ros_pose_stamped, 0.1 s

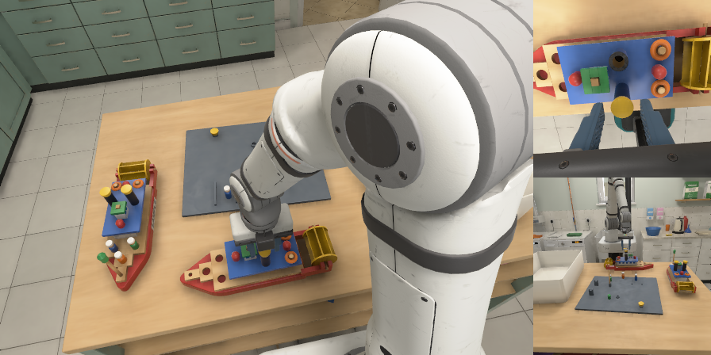R 361 132 150, 0 0 -100, 2 -100 0, 40. Base. Camera 49 156 796, 60 -8 -79, -18 -98 -5
pose: {position: {x: 0.3609, y: 0.1323, z: 0.1505}, orientation: {x: -1.000, y: -0.009, z: 0.000, w: 0.000}}
gripper: {position: 0.0404}
base: {forward: 0.0000, left: 0.0000, turn_left: 0.000}

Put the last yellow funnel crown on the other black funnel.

pose: {position: {x: 0.3896, y: 0.1374, z: 0.1621}, orientation: {x: -1.000, y: -0.011, z: -0.003, w: 0.000}}
gripper: {position: 0.0429}
base: {forward: 0.0001, left: 0.0000, turn_left: 0.000}
